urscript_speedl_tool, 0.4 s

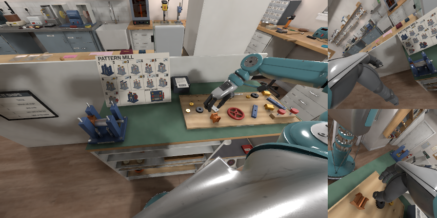R 249 397 369, 0 100 0, -96 0 -27, 39, tips 15 20 124, 23 74 126, 6 74 126. L -375 57 110, 0 100 0, 50 0 -87, 96, tips 15 12 123, 21 -106 124, 4 -106 125. Base. Head -30 48. Camera 1379, 0 74 67, 100 0 0

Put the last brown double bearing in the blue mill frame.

speedl(in_tool([0.015, -0.075, 0.076, 0.00, 0.00, 0.00]), a=5) # right
rq_move(150) # right
set_thumb([0.000, 0.000, 0.000]) # right
set_index([0.000, 0.000, 0.000]) # right
set_middle([0.000, 0.000, 0.000]) # right
speedl(in_tool([0.000, 0.000, 0.000, 0.00, 0.00, 0.00]), a=5) # left
rq_move(0) # left
set_thumb([0.000, 0.000, 0.000]) # left
set_index([0.000, 0.000, 0.000]) # left
set_middle([0.000, 0.000, 0.000]) # left
set_base([0.000, 0.000, 0.000])
set_head([0.00, 0.00])
